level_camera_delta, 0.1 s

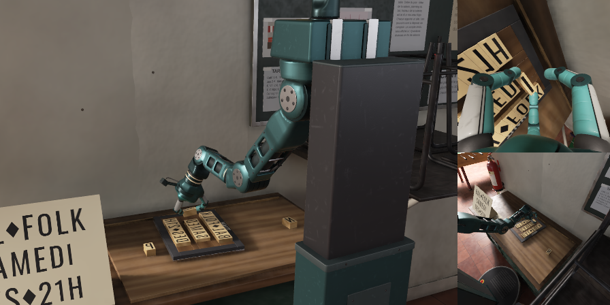R -141 676 1647, -11 78 61, 65 -41 64, 50, tips 0 -34 153, 26 15 151, -31 18 153. Base. Camera 765, 0 28 96, 100 -1 0

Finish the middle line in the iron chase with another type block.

R500502500500500500485t500504499i500499500m506497499 B500500500
